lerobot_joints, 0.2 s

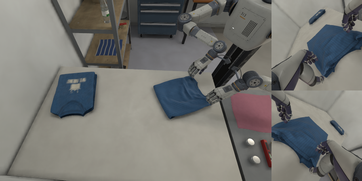R joints 76 11 -92 111 35 -96 98, 478 62 875, 6 1 -100, 100 -1 6, 58, tips 15 10 124, 21 83 125, 4 83 125, -13 84 121, -28 86 109. L joints 34 65 -41 122 50 -62 33, 510 263 875, 5 -2 -100, -95 29 -5, 57, tips 15 -11 124, 21 -83 125, 4 -83 126, -13 -84 122, -27 -86 109. Torso joints 651. Base. Camera 1131 430 1641, -22 -49 -84, -89 45 -2
{"right_j1.pos": 75.8, "right_j2.pos": 11.2, "right_j3.pos": -92.4, "right_j4.pos": 110.5, "right_j5.pos": 35.3, "right_j6.pos": -96.5, "right_j7.pos": 98.0, "right_grip.pos": 61, "right_thumb_x.pos": 14.9, "right_thumb_y.pos": 9.9, "right_thumb_z.pos": 124.2, "right_index_x.pos": 21.2, "right_index_y.pos": 83.2, "right_index_z.pos": 125.2, "right_middle_x.pos": 4.1, "right_middle_y.pos": 83.4, "right_middle_z.pos": 125.4, "right_ring_x.pos": -12.5, "right_ring_y.pos": 83.9, "right_ring_z.pos": 121.4, "right_little_x.pos": -27.7, "right_little_y.pos": 85.7, "right_little_z.pos": 109.1, "left_j1.pos": 34.4, "left_j2.pos": 65.0, "left_j3.pos": -41.5, "left_j4.pos": 121.7, "left_j5.pos": 49.7, "left_j6.pos": -62.2, "left_j7.pos": 32.9, "left_grip.pos": 60, "left_thumb_x.pos": 14.8, "left_thumb_y.pos": -10.6, "left_thumb_z.pos": 124.2, "left_index_x.pos": 21.0, "left_index_y.pos": -83.0, "left_index_z.pos": 125.3, "left_middle_x.pos": 3.6, "left_middle_y.pos": -83.1, "left_middle_z.pos": 125.6, "left_ring_x.pos": -12.6, "left_ring_y.pos": -83.6, "left_ring_z.pos": 121.6, "left_little_x.pos": -27.5, "left_little_y.pos": -86.0, "left_little_z.pos": 109.3, "t1.pos": 650.8, "forward.pos": 0.0, "left.pos": 0.0, "turn_left.pos": 0.0}

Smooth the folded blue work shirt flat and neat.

{"right_j1.pos": 75.4, "right_j2.pos": 11.5, "right_j3.pos": -92.5, "right_j4.pos": 110.5, "right_j5.pos": 35.1, "right_j6.pos": -96.1, "right_j7.pos": 98.0, "right_grip.pos": 52, "right_thumb_x.pos": 15.4, "right_thumb_y.pos": 18.0, "right_thumb_z.pos": 123.7, "right_index_x.pos": 21.2, "right_index_y.pos": 79.0, "right_index_z.pos": 125.2, "right_middle_x.pos": 4.1, "right_middle_y.pos": 81.3, "right_middle_z.pos": 124.9, "right_ring_x.pos": -12.5, "right_ring_y.pos": 80.9, "right_ring_z.pos": 121.4, "right_little_x.pos": -27.7, "right_little_y.pos": 82.8, "right_little_z.pos": 109.1, "left_j1.pos": 34.1, "left_j2.pos": 64.7, "left_j3.pos": -41.7, "left_j4.pos": 121.5, "left_j5.pos": 49.0, "left_j6.pos": -62.4, "left_j7.pos": 33.4, "left_grip.pos": 52, "left_thumb_x.pos": 15.3, "left_thumb_y.pos": -18.2, "left_thumb_z.pos": 123.7, "left_index_x.pos": 21.0, "left_index_y.pos": -79.5, "left_index_z.pos": 125.3, "left_middle_x.pos": 3.7, "left_middle_y.pos": -81.0, "left_middle_z.pos": 125.1, "left_ring_x.pos": -12.6, "left_ring_y.pos": -80.7, "left_ring_z.pos": 121.6, "left_little_x.pos": -27.5, "left_little_y.pos": -83.0, "left_little_z.pos": 109.3, "t1.pos": 650.8, "forward.pos": -0.1, "left.pos": 0.2, "turn_left.pos": 0.0}
